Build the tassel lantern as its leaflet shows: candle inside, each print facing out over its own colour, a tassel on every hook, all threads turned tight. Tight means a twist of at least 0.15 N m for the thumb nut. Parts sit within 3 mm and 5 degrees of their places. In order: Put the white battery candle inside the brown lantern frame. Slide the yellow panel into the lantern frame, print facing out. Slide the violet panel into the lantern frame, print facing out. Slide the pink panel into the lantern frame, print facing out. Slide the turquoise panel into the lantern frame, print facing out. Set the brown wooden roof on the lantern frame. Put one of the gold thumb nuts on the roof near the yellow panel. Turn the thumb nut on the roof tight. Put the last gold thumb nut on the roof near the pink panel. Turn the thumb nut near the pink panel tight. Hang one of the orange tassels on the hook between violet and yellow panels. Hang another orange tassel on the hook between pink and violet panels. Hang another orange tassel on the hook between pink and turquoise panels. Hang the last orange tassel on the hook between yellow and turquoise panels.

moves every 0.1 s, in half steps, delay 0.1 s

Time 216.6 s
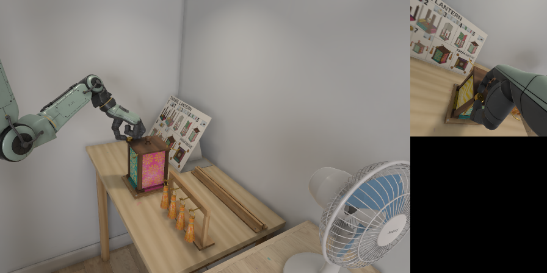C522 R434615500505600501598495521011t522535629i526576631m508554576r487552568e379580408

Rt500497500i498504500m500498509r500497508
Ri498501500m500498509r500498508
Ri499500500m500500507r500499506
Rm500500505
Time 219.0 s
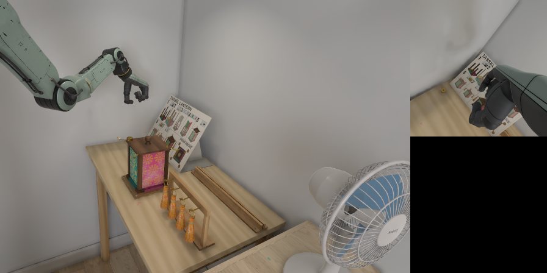C522 R425594566503600503560496580018t522530629i523583631m508552589r487548580e389560454

R489480596502470500500
R488482587504472501500
R491484572504478501500
R493486562502482500500
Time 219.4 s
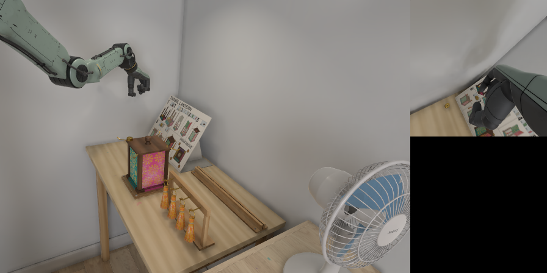C522 R422590586502600503542496591018t522530629i523583631m508552589r487548580e393544470

R493488552502484500500
R494490544502486500500
R497494528502490500500
hold
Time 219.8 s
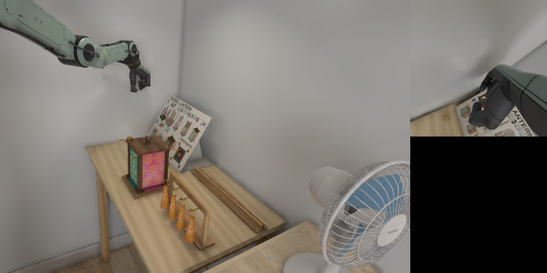C522 R421588597502600503531496595018t522530629i523583631m508552589r487548580e395529480

R500502500
hold
hold
R500502500
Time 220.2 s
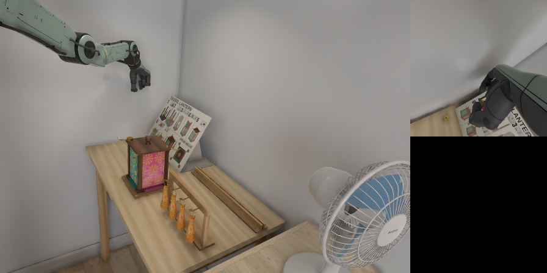C522 R421588597502600504530496595018t522530629i523583631m508552589r487548580e396527481

R500508500e500512498
R500518500e500522498
R500526500e500530500
R500532500e500536500
